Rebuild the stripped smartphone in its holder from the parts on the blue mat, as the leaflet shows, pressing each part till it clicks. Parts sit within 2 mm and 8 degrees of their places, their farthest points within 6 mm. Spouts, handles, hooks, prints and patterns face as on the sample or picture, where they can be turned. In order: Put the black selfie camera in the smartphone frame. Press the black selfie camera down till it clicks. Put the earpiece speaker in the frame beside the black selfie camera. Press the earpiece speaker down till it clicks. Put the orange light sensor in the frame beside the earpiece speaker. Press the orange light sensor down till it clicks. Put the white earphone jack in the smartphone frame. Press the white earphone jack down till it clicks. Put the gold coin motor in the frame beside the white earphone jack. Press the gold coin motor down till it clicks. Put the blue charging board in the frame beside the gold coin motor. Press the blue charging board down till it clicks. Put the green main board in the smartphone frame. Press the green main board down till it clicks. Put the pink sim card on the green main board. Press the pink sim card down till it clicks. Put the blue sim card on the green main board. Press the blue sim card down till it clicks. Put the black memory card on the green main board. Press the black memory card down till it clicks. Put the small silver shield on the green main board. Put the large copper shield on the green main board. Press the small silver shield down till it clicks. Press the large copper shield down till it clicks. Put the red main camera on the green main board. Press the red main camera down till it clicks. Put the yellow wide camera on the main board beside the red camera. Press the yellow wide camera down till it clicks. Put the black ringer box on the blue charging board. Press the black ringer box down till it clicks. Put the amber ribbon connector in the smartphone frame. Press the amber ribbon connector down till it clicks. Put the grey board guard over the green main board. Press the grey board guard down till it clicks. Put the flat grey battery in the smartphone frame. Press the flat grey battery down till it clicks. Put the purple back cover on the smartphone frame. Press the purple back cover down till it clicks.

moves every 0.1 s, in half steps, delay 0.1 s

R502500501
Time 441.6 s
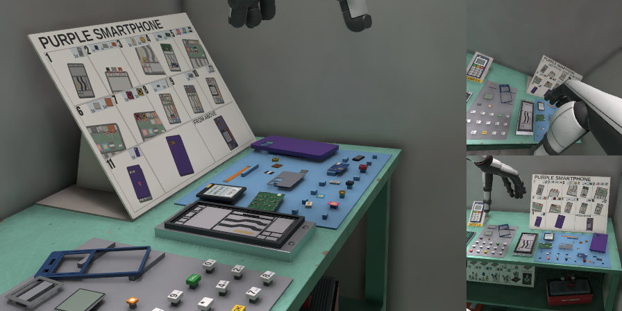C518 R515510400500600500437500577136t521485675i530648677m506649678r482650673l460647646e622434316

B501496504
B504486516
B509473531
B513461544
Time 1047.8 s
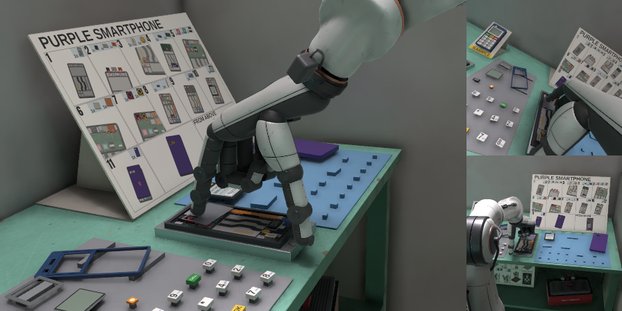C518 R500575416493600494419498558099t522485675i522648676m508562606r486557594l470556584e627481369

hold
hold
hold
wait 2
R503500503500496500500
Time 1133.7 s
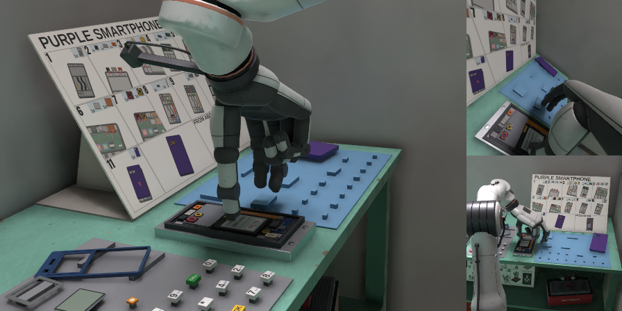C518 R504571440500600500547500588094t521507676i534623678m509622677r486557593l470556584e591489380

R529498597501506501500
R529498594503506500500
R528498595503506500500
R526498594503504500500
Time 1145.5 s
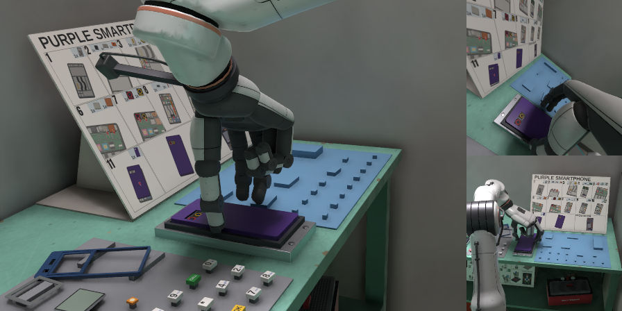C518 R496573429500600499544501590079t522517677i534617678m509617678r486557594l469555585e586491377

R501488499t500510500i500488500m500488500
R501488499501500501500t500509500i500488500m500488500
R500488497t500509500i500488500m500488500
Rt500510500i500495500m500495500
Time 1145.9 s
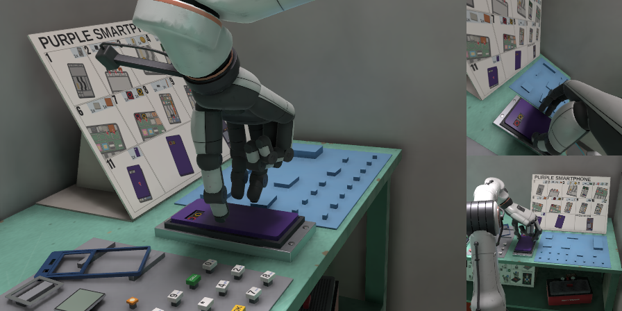C518 R496571429499600500544500590046t522531677i534599678m509599678r486557594l469555585e587490377

Rt500504500i500495500m500495500
Rt499504500
R503498500i500498500m500499500
Rt501513497i499494498m500494498r499501497l501501497
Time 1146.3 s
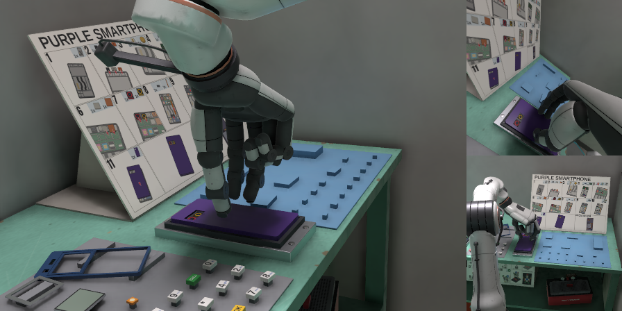C518 R496570428499600500544500590033t521538677i534592678m509593678r486557594l469555585e587490377

Rt500503500i500498500m500499500r499500500l501500500
Rt500499500i500501500r500500501
Rt499495501m500503501r500500502
hold
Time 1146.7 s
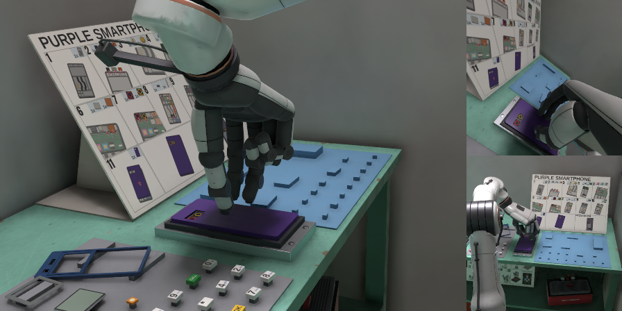C518 R496570428499600500544500590026t522543676i534590678m509591677r486557593l470556584e587490377

R500504500
R500510500
R501510499
R501508499
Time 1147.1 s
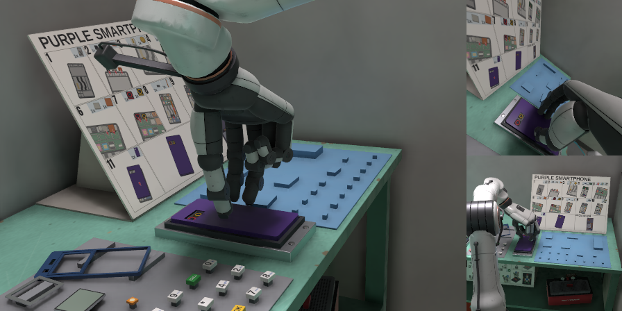C518 R496572428499600500544500590030t521541676i534592678m509592678r486557594l470555585e586490377

R501508499
R503510500
R503512500
R503516500
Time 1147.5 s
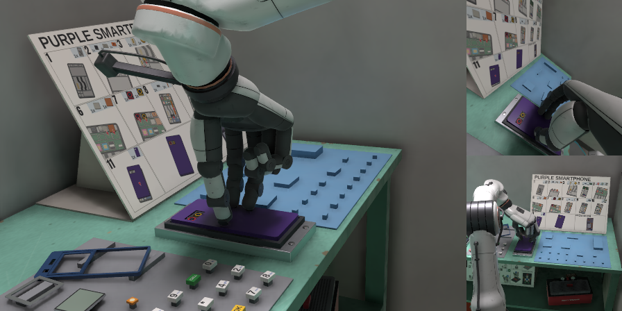C518 R496574428499600500544500590030t521541676i534592678m509592678r486557594l470555585e586491377

R503530500
R503544500500502497500t500500501i500500501
R503546500i500501501
Rt501506499i500499500m500498500r500500498l500500498
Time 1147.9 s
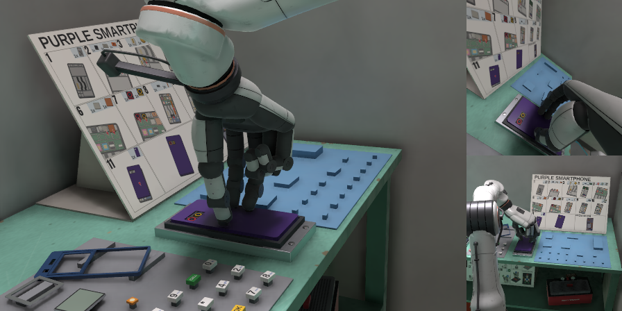C518 R496574428497600500545501590030t520541676i533592678m508592677r486557594l470555585e586490377

Rt502512498i500496499m500496499r500500496l501500496
Rt502512497r500500496
Rt502513497m500496499r500500496l501501496
R503538500r500500496l501501496
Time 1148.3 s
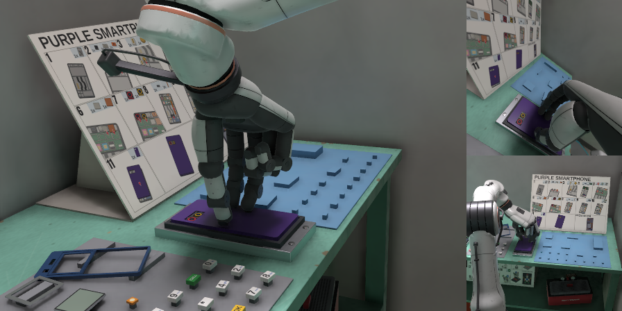C518 R495574428497600500545501589028t520541676i533592677m508589676r486557590l470556582e586490377

R503528500t502511498i500496499m501500500l500500498
R501508499t501500500i500503500m500507501r500501500l501500500
R503486497499498496500t500480502i500517501m500520502r500500503l500500502
R510464496499488499500t500468502i500520501m500525501r500501505l501498504
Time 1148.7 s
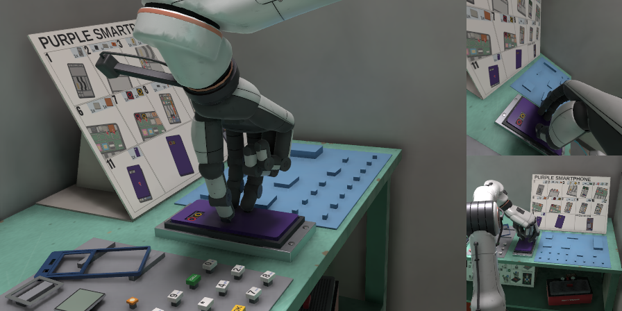C518 R496574428499600501545500589020t522549675i534591677m509589676r486557587l470556579e586491377

R517446495500476500500t500472501i500521501m500522501r499501505
R523450495500468500500t500485500r500500503l500500503
R526458498500466500500r500500502l500501502
R528464506499466501500
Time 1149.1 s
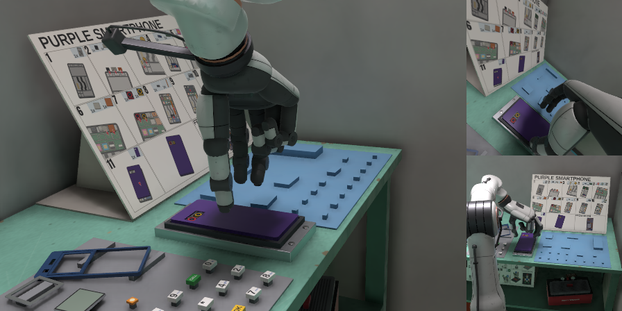C518 R498565427500600500530500595077t521517677i533615678m509616678r486557592l470554583e594487375

R531466515499464501500l500500501
R533472523500464500500
R535476528501466501500
R535482533501466501500
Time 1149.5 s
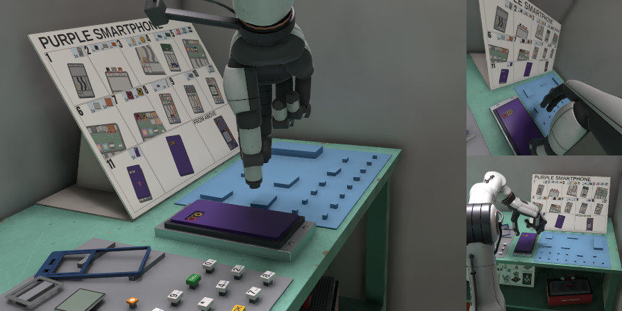C518 R505558431500600500499500600080t521516677i533617678m509617678r486557593l470555584e612482373

R536484538501464501500
R536488540500464500500
R536490543500464500500
R534492547501466501500
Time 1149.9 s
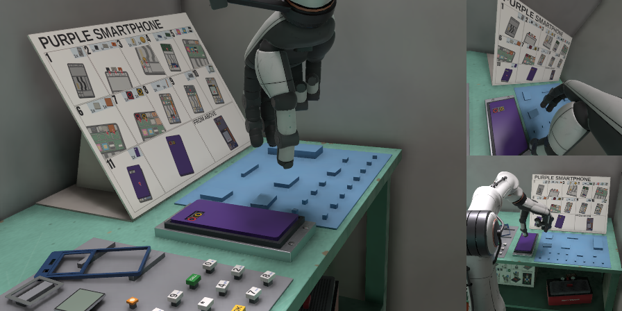C518 R513555439500600500471501596080t521516677i533617678m509617678r486557593l470555584e624481370

R532492545500470503500
R523494536501478501500
R515496524501490501500
R505498511
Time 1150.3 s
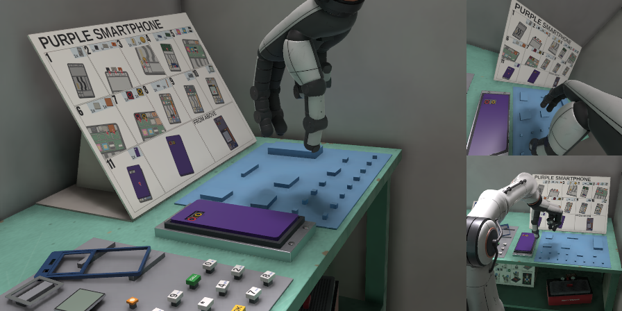C518 R518554447500600500453500588080t521516677i533617678m509617678r486557593l470555584e627481368

hold
hold
hold
hold
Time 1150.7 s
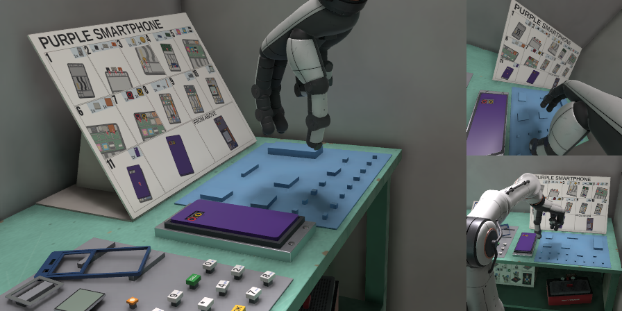C518 R519554449499600500452500588080t521516677i533617678m509617678r486557593l470555584e627481368

hold
hold
R501500499
hold
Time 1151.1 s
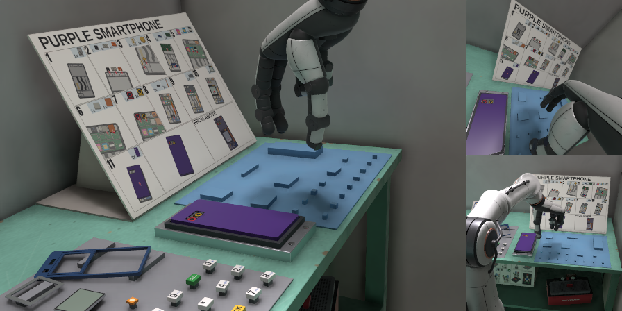C518 R519554448499600500453500588080t521516677i533617678m509617678r486557593l470555584e627481368

hold
hold
hold
hold
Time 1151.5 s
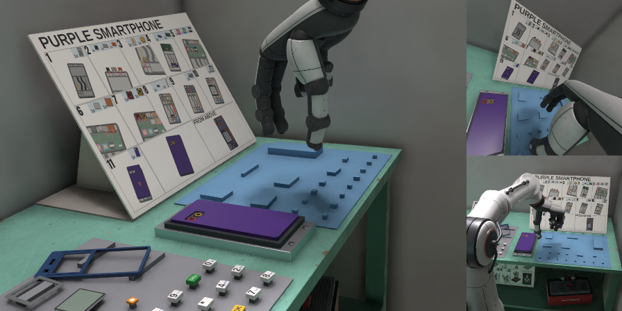C518 R519554448499600500453500588080t521516677i533617678m509617678r486557593l470555584e628481368

done
